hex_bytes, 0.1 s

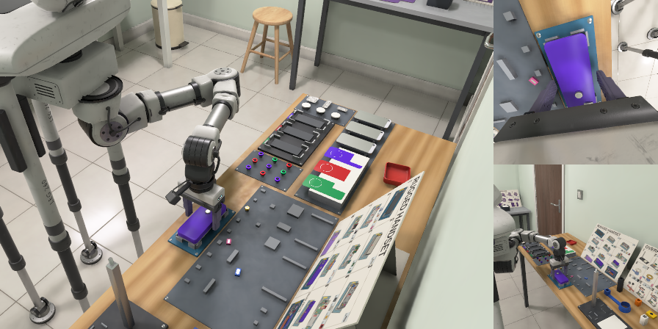R -90 837 754, 0 100 0, -85 0 52, 76. Base. Camera 870, 2 65 76, 100 -3 0

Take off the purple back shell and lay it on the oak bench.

8018007F5800800800AC3800800800
